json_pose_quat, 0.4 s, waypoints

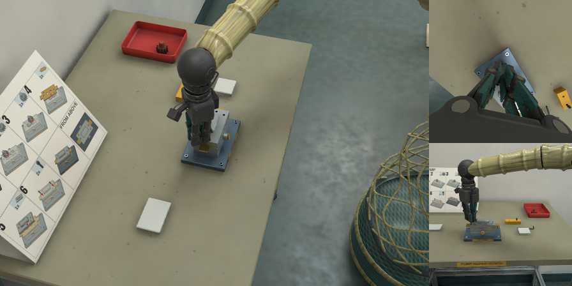R 893 128 95, 0 0 -100, 32 -95 0, 11. Camera 931 1039 1132, -6 -65 -76, -100 8 0
{"arm": {"position": [0.893, 0.128, 0.095], "rotation": [0.002, 0.987, 0.162, -0.002], "gripper": 0.011}}

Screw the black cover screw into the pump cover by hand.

{"arm": {"position": [0.882, 0.141, 0.093], "rotation": [0.003, 0.850, 0.527, -0.001], "gripper": 0.023}}
